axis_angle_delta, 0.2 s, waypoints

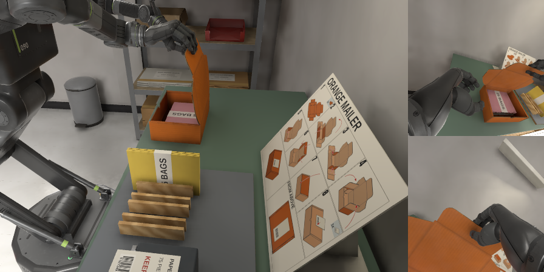R 579 5 1086, 76 4 -64, 64 4 76, 0, tips 16 38 124, 22 53 125, 4 52 124, -13 51 122, -27 57 109. L 485 239 1013, 15 -85 -50, -98 -18 0, 35, tips 15 -21 124, 21 -72 125, 4 -72 125, -12 -73 122, -28 -75 109. Base. Camera 702 -861 1370, -8 82 -56, 99 10 1

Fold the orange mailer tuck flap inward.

right position: -1.5 -0.2 -2.5; rotation: 0.06 -1.00 -0.01 17.3; thumb: 0.1 1.9 -0.7; index: -0.2 -1.1 -0.4; middle: 0.1 -0.4 -0.2; ring: 0.1 -0.5 -0.2; little: -0.1 0.0 0.0
left position: 0.0 0.0 0.1; rotation: 0.49 -0.59 -0.63 0.3; gripper: 3.6; thumb: 0.0 0.0 0.0; index: 0.0 0.0 0.0; middle: 0.0 0.1 0.0; ring: 0.0 0.0 0.0; little: 0.0 0.1 0.0
base: 0.0 0.1 0.0
